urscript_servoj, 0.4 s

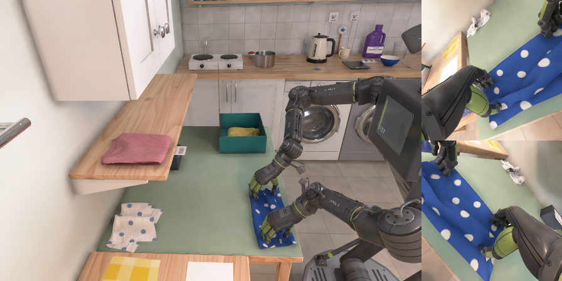R joints 74 29 -106 101 30 -55 76, 493 -37 838, 3 0 -100, 93 36 3, 61, tips 15 9 124, 21 85 125, 4 85 125, -13 85 122, -27 87 109. L joints 75 44 -110 112 25 -63 93, 474 163 836, 2 1 -100, -100 -1 -2, 47, tips 15 -16 124, 21 -78 125, 4 -78 125, -12 -78 121, -28 -80 110. Torso joints 459. Base. Camera 648 851 1625, 6 -86 -51, -100 -5 -3
servoj([1.2953, 0.4983, -1.8446, 1.7653, 0.5312, -0.9561, 1.3298]) # right
rq_move(94) # right
set_thumb([0.015, 0.009, 0.124]) # right
set_index([0.021, 0.085, 0.125]) # right
set_middle([0.004, 0.085, 0.125]) # right
set_ring([-0.013, 0.085, 0.122]) # right
set_little([-0.027, 0.087, 0.109]) # right
servoj([1.3150, 0.7709, -1.9125, 1.9527, 0.4398, -1.1052, 1.6267]) # left
rq_move(130) # left
set_thumb([0.015, -0.016, 0.124]) # left
set_index([0.021, -0.078, 0.125]) # left
set_middle([0.004, -0.078, 0.125]) # left
set_ring([-0.012, -0.078, 0.121]) # left
set_little([-0.028, -0.080, 0.110]) # left
set_torso([0.459])
set_base([0.000, 0.000, 0.0000])

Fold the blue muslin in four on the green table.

servoj([1.2798, 0.4914, -1.8460, 1.7472, 0.5195, -0.9455, 1.3309]) # right
servoj([1.3066, 0.7675, -1.9140, 1.9406, 0.4335, -1.0973, 1.6281]) # left
rq_move(129) # left
set_thumb([0.015, -0.015, 0.124]) # left
set_little([-0.028, -0.080, 0.109]) # left
